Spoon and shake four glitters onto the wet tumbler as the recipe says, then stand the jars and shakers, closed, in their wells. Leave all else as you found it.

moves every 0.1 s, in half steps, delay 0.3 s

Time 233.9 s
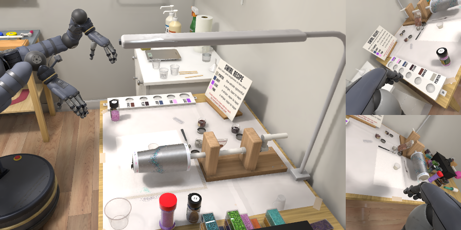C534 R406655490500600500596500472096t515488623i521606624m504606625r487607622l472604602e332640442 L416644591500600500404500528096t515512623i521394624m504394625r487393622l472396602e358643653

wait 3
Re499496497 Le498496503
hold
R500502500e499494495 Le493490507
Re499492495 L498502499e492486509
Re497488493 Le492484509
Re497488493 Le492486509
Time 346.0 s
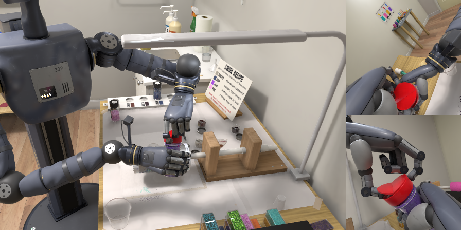C534 R514646416587537531547449428000t517545619i521553623m504548620r488553622l473563609e386663397 L506631418510598483536512592028t517481613i516421606m506455563r490457556l478458551e517629514

L503498507512498496500
Rl500497500 L503498507515498495500
L502498508515498495500
Rt505526486 L500500507t501489495i504523491
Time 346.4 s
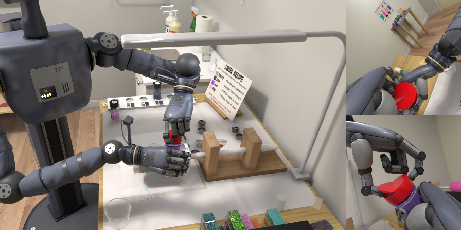C534 R514646415587537531547449428000t517545619i521553623m504548620r488553622l473563609e386663397 L506631418511599487535509593025t516479612i516423606m506455563r490457556l478458551e517628512

R497498486 Lt500492497i503519494
Lt500494497i503517495
Lt499497497i502513497
L500498500500500500500t499502498i501508499l500500499
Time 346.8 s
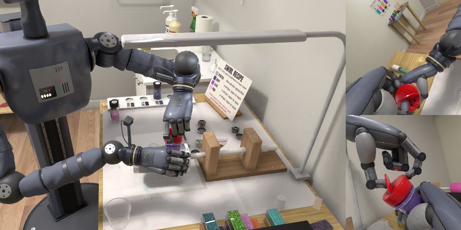C534 R514646416588538530547447429000t517545619i521553623m504548620r488553622l473563609e386663397 L506630418512599491534505594015t517471609i517427605m506455563r490457556l478458551e518627510

Lt499502499
hold
Rl500496499 L500504504t501496496i502512498
Rt505526486 Lt501500497i501509500m500500501r500500501l501500501
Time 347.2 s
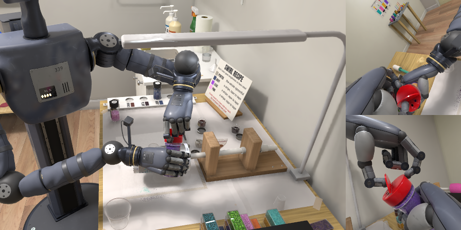C534 R514646415588538530547447429000t517545619i521553623m504548620r488553622l473563609e386663397 L506629418512599490534505594017t516473608i517428606m506455563r490457556l478458550e518627509

Rl500497499 L500498500500500500500t501502498i501507500m500501503r500501503l501501503
Lm500501504r500501504l501501504
Rt505525486i499483492 L501502503t500501500m500501504
Rt505525485l499499500 Lm500500503r500501502l500501502
Rt506525485
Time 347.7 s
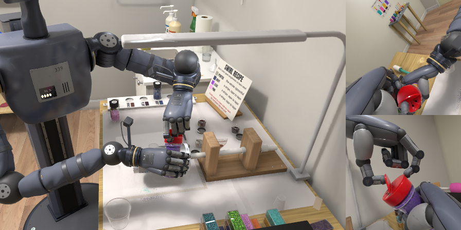C534 R514646415587538530547448429000t517545619i521553623m504548620r488553622l473562609e386663396 L505629417512599490534506594017t517475605i517429608m506456565r490458558l479459553e518627509

Rt506524485i503483492 Lt500503507i500502505m500500502r500500502l500500502
Rt507525486i503482492 Lt499512515i498491513m500500504r500501503l501501502
Lt500520516i499484515m500500505r500502504l501501503
Rt507526486i503480491m500499500r500499500 Lt498516510m500500504l501501503
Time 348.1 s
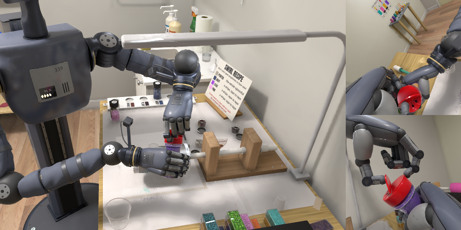C534 R514646415587538531547448429000t516545618i517554623m504548620r488553622l472562609e386663396 L505629417512599490534506594017t517475606i517429608m506456568r490459560l478460555e518627509

Li501488504r500500502
Li500495502m500500501
Lt500501500i500499500r500499501
L499500502
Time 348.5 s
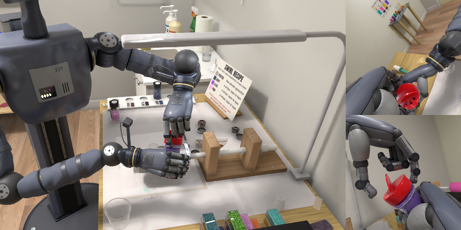C534 R514646414587537531548449429000t517546618i520554624m504547620r488552622l472562609e386662396 L506629418512599490534505594046t515495624i515411625m506456574r490461565l479461559e518627509

L500502507503500499500i500501498
Rt506525487i499479490m500499500l498499500 L502502515505502499500i500501499
L502494515504502498500
L501484514
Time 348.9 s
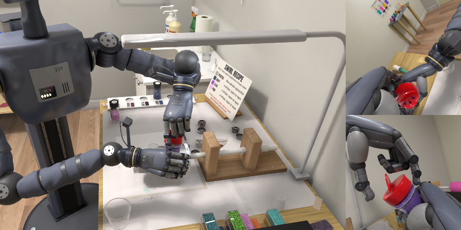C534 R514646414587537532548449429000t517546618i520554624m504547620r488552622l473562609e386662395 L506630418512599491534504594048t515496624i515410624m506456574r490460566l479461559e518627510

L501478514i500505501
L501478514i500506501
L502482513t499500500i500507501
L502488508i500508501
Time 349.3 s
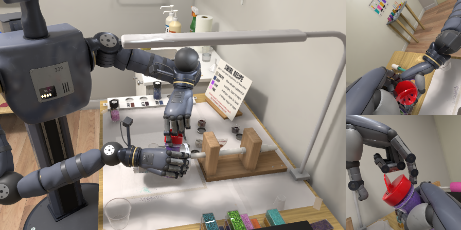C534 R514646414587537531548448429000t518545619i522553623m504547620r488552622l473562609e386662395 L506628421513599492535503594050t515496624i515406623m506456574r490460566l479461559e519625511

Li501509500
Li501510500
Li501510500
Li501510500
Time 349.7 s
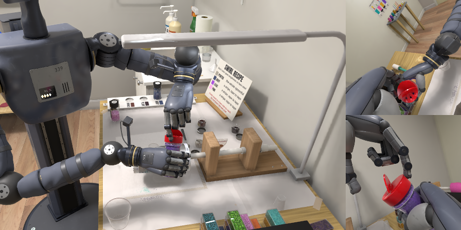C534 R514646414587538531548448429000t518545619i522553623m504547620r488552622l473562609e386662395 L506625423513599493535502594049t515496624i514407624m506456574r490460566l479461559e519624511

Rt506527486l499498500 L501496503i501510500
R501506503497498501500 L501492503493500503500i501511500
R504512512489496503500 L501488503486500503500
R509518527478494505500 L501484505475500506500
R515522540470494507500 L500478507466500510500i500498501
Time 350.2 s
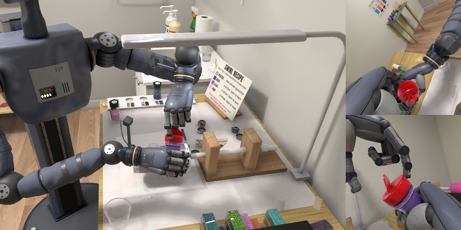C534 R514646415587539530548447430000t518545619i522553624m504547620r488552622l473562609e386662395 L506624423512599491535504594047t514496624i515411624m506456574r490460566l479461559e519624512

R519526549463494508500 L500476507463500510500i499493500
R518526551460492508500 L500476507460500511500
R517528548462492509500i498478489l499498500e530478497 L501478505460500511500t501500500i500496500
R516524543465494507500e532478498 L500480504463500510500
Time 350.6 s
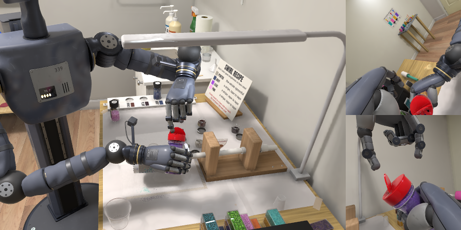C534 R517651422584549524553436445000t519545619i522553624m504547620r488552622l473562609e390660396 L506620423507595469534527590045t514496624i515415624m506456574r490460566l479461559e517627522

R512518533474496505500e524480498 L499484502474500508500i500499500
R507512523484496504500e519482495 L501490503484500504500
R502506508491498504500 L500496500492500502500
hold
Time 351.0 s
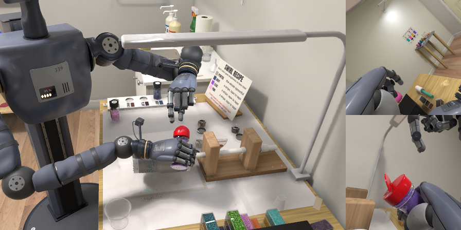C534 R521657431580558514559427466000t518545619i520554624m504547620r488552622l472561609e396656396 L506615424500584445531552580047t515496624i515411624m506456574r490460566l479461559e512633532

R500498500
hold
hold
hold
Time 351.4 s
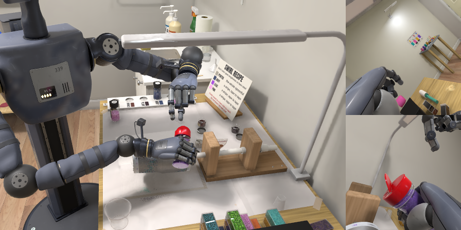C534 R521658432579560512560427469000t518545619i520554624m504547620r488552622l472561609e398654395 L506614424499582442530555578048t515496624i515411624m506456574r490460566l479461559e511634533

R498496499486500501500
R498492499468500502500
R499490497446500504500
R499488495428500507500e530438467
R496488495422500509500e531432468
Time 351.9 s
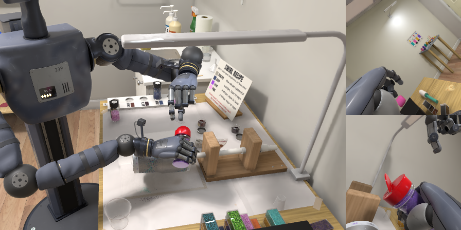C534 R521657432578562502561423482000t518545619i520554624m504547620r488552622l472561609e399652394 L506614424499582442530555578048t515496624i515411624m506456574r490460566l479461559e511634533

R491490495428500507500e525442475
R483494494450500505500e510462480
R476496493473500502500
R472500492489500503500
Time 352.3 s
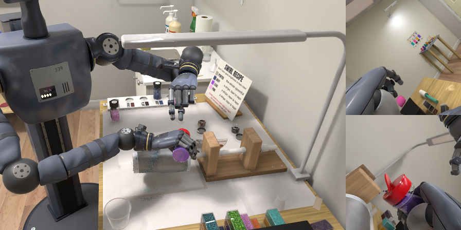C534 R520655429575557468565428524000t518545619i520554624m504547620r488552622l472561609e405640388 L506614424499582442530555578048t515496624i515411624m506456574r490460566l479461559e511634533

R469500493
R466500494
R466500494500500500500
R468500495
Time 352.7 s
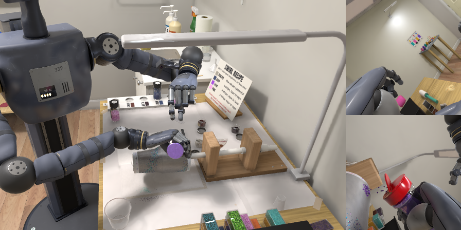C534 R514655428575555463566431530000t518545619i520554624m504547620r488552622l472561609e402638384 L506614424499582442531555578048t515496624i515411624m506456574r490460566l479461559e511634533

R468502495e480500483
R466502494e478498482
R467500492e477500484
R467500492e476502485
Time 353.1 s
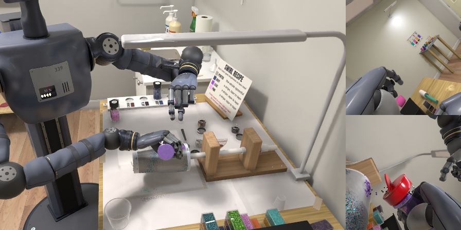C534 R507655427575555463566431530000t518545619i520554624m504547620r488552622l472561609e397639380 L506614424499582442531555578048t515496624i515411624m506456574r490460566l479461559e511634533

R468502495e476504485
R468502495e475504487
R468504495e475502487
R468504495
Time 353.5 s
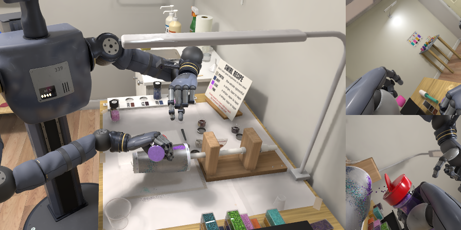C534 R500656425575555463566431530000t518545619i520554624m504547620r488552622l472561609e391639377 L506614424499582442531555578048t515496624i515411624m506456574r490460566l479461559e511634533

R466504494
R466502494
R469502493502500501500
R471504494507500500500
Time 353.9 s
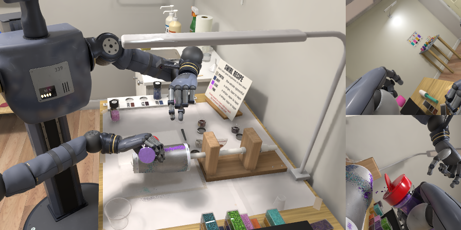C534 R492657423575555463566431530000t518545619i520554624m504547620r488552622l472561609e386640374 L506614424499582442531555578048t515496624i515411624m506456574r490460566l479461559e511634533

R474504496520500498500
R481506500542500497500e467524501
R491508504562500494500e463534510
R498510503577500493500e460546520
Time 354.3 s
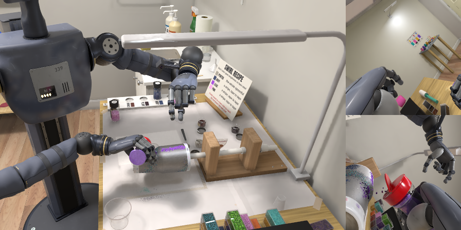C534 R486658423575558470565427522000t518545619i520554624m504547620r488552622l472561609e379642372 L506614424499582442531555578048t515496624i515411624m506456574r490460566l479461559e511634533

R498512503579500494500e458550526
R498510503561500495500e468542525
R501504503540500496500e481526519
R502502501520500498500
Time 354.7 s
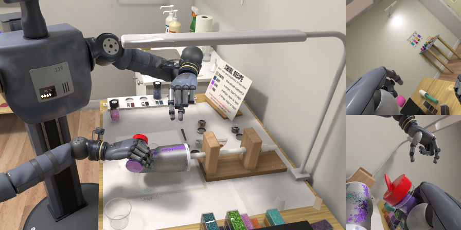C534 R485660425578563501562423484000t518545619i520554624m504547620r488552622l472561609e370651376 L506614424499582442531555578048t515496624i515411624m506456574r490460566l479461559e511634533

hold
hold
hold
hold
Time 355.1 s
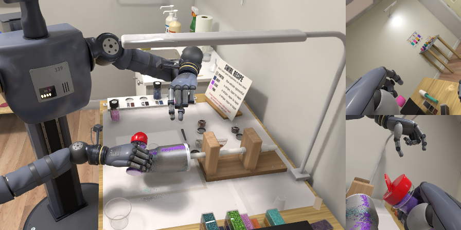C534 R486661425579560513561427469000t518545619i520554624m504547620r488552622l472561609e367655379 L506614424499582442530555578048t515496624i515411624m506456574r490460566l479461559e511634533

hold
hold
hold
Lt500503500i502496501m500500508
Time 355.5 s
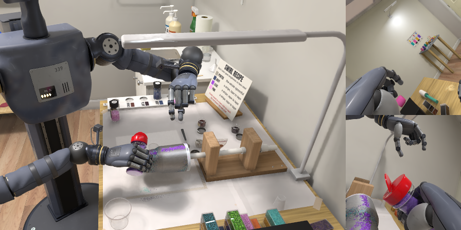C534 R486661425579560512561427470000t518545619i520554624m504547620r488552622l472561609e367655379 L506614424499582443531555578048t515496624i515411624m506456574r490460566l479461559e511634533

Lt500508501i504493502m499492529
Lt500513500i506488501m499464546
Lt500512499i506489500m501441539
Li505493498m501455519
Lt500503499m501473502
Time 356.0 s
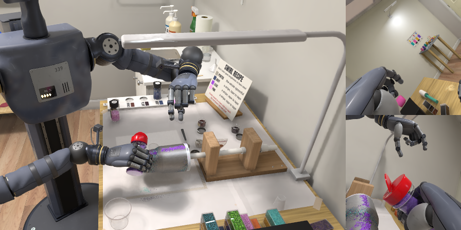C534 R486661425579560512561427470000t518545619i520554624m504547620r488552622l472561609e368655379 L506614424499582443531555578059t515502625i518404626m505453596r490460566l479461559e511634533

Rt506526485i500479489 Lm500489499
Rt505525485l501498500
hold
R503496499503502499500t505524486i499478489 L497500505t500488502i500505500m500509500
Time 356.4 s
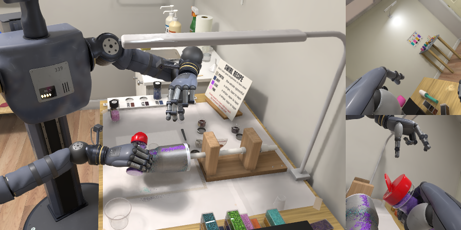C534 R486661425579560512561427470000t518545619i520554624m504547620r488552622l472561609e368655379 L506614424499582443531555578096t515512623i524398626m506398626r490460566l479461559e511634533

R512488500510504499500t505523486i499479489 L494504513499502502500t500484502i500509500m500512500
R526476500521504501500t505524487i499478489 L489508526501506503500t500487501m500512500
R544462497529506502500 L481514542502508504500t500497500i500504498m500505500
R555454494537510501500e554492512 L479516553502510504500t500498500i500500499m500505500
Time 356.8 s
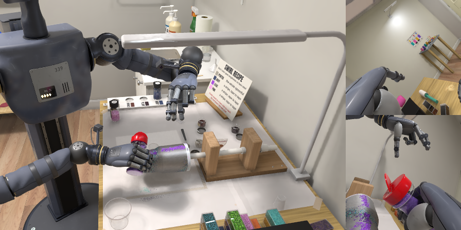C534 R487660425579559513560427466000t518546618i521553623m504547620r488552622l473561609e368656380 L506615425499582442531555577083t515502625i523405627m506402625r490460566l479461559e510634535

R557452495541512502500e558492517 L478518555502510504500t500501500i500499500m501500500
R549456497537510501500e551494517 L480516549503508502500t500492500i500502500m500503500r500500499
R534468498525506501500e537496513 L484510535503506502500t500500499i500502500m500502500r500500501
R519480495514504499500e521498508 L491508518503504502500t500494500i500503500m500505500r500500499
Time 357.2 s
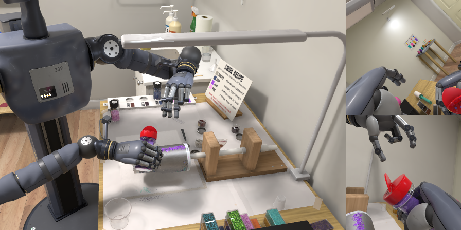C534 R496652425580556522558438448000t518545618i520553623m504547620r488552622l473560609e379654382 L502617434494582443534555576073t515497625i523408626m506409625r490460566l479461559e506636544

Re509498505 L496512502t499502500i500501500m500501500r500500501
R500498500 L499522497500502500500m500499500
R500500500500500500500 L502530504
L505536510
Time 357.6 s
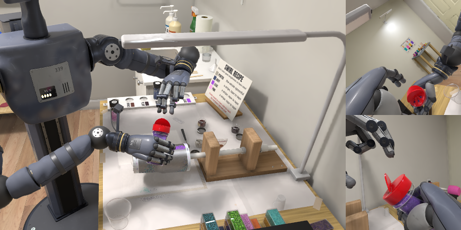C534 R503646424581552528556448435000t518545618i520553623m504547620r488552622l473560609e384654384 L499620440490583445536554576066t515493625i523411626m506412625r490460566l479461559e503638548

L509536520
L509536520
L507534516
L505528508
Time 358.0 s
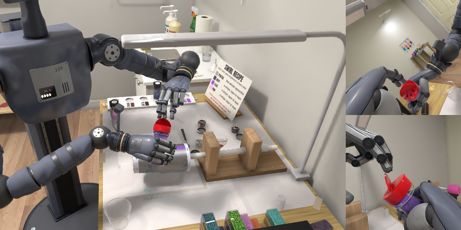C534 R503646424581552528556448435000t518545618i520553623m504547620r488552622l473560609e384654385 L500628442490583445537555575069t515495625i523411626m506411625r490460566l479461559e497643549

L502522501
L500518496
L499518495m500501500
L497518493
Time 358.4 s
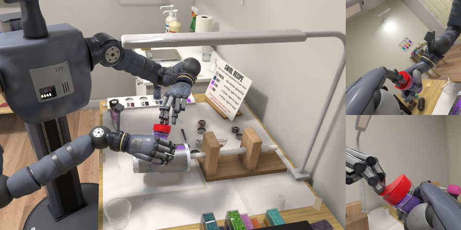C534 R503646424581552528556448435000t518545618i520553623m504547620r488552622l473561609e384654385 L501634444490583445537555575070t515495625i523411626m506410625r490460566l479461559e493647551

R499492506 L498520492
L498520492m500502501
L498520492i500502500m500503501
hold
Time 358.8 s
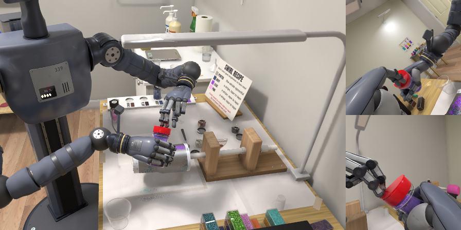C534 R503647423581552528556448435000t517545619i520553623m504547620r488552622l472561609e384654385 L501636444490582444536556575071t515495625i523410625m506409625r490460566l479461559e492649551

Rt504527486i499481491
hold
hold
L497518493
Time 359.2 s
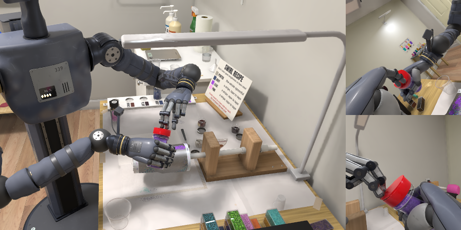C534 R503648423581552528556448435000t516545619i521553623m504547620r488552622l472561609e383654385 L501637443489581443536557574070t515495625i524410625m507410625r490460566l479461559e491650550

L498522492m499503501
L496524491
L496524491
hold
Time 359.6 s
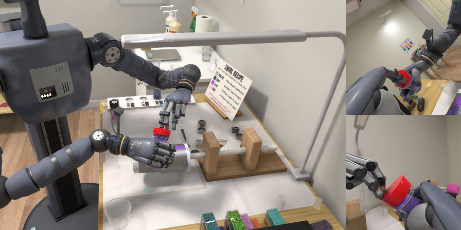C534 R503648423581552528555448435000t516545619i522552623m504547620r488552622l472562609e383655385 L501638443489581442536557574070t515495625i524411625m507410625r490460566l479461559e491650550

L499520495i500502501
Lm500503502
hold
Lt500503500i500501501m500499502
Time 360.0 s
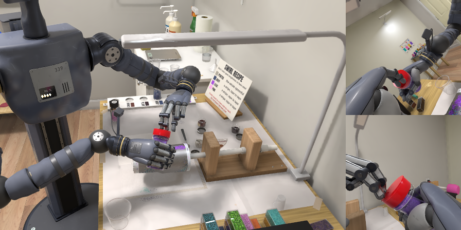C534 R503648423581552528556448435000t516545619i522552623m504547620r488552622l472562609e383655385 L501638442489581442536557573070t515495625i524410625m506411625r490460566l479461559e491651550

L495512490507498500500
L492504486506500501500i499501500m500497501
L491494480505500503500i499500500m500495501
L490484475501500505500i499498500m500493501
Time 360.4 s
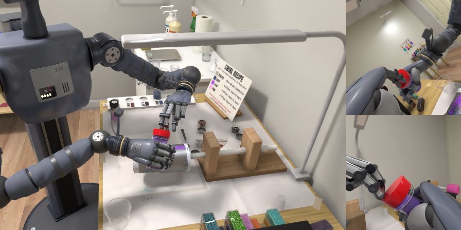C534 R503648422581551528555448435000t516545619i522552623m504547620r488552622l472562609e383655384 L501638442489581442536558573071t515497625i524410626m506413626r490460566l479461559e491651550

R501486517 L486474473500502507500i499496500m500490501
L484470472498502508500i500495500m500489501
L485468474498502508500m500488501
L487468478498502508500i500499500m500488501
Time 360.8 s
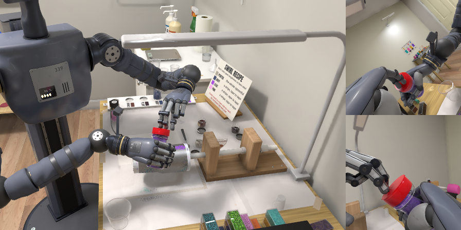C534 R503646423581551529555448435000t517546619i522553623m504547620r488552622l473561609e383654384 L499633439484579440534561572070t515498625i523410626m506416625r490460566l479461559e494650546

L492474483499500506500m500492501
L495482490497500505500m500501500
Li500501499m500505499
L498496499m500506499
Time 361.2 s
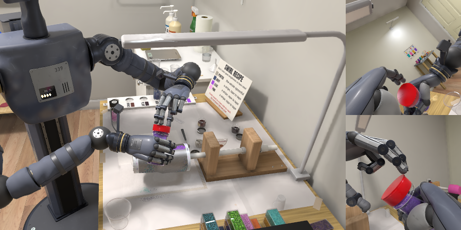C534 R503646424581551529556448435000t517546619i522553623m504547620r488552622l473561609e384654385 L497626434480576438531565570078t515498625i523408626m506402626r490460566l479461559e498649542

hold
hold
L498504496
Rt503526485l499498500 L497508493
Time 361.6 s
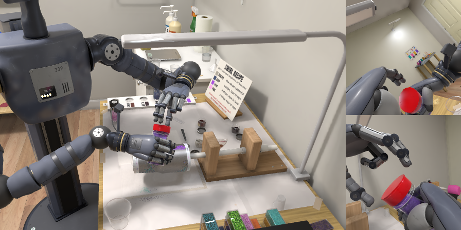C534 R503646424581551528556448435000t517546619i522553623m504547620r488552622l473561609e384654385 L497625433479575438530566569075t515498625i523409625m506408625r490460566l479461559e498649541

L497512489
L497516486
L497516486
L496510491
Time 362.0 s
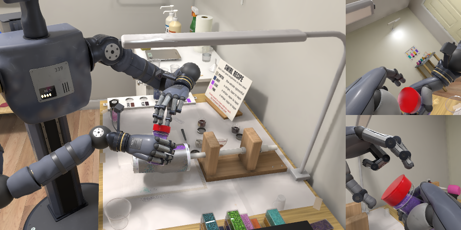C534 R503646424581552528556448435000t517546618i522553623m504547620r488552622l473561609e384654385 L496627432479575438530566569074t515498625i523409625m506408625r490460566l479461559e498650541

L498504496
hold
L500500500t500498499i500506500m500504500
Lt500497499m500505500
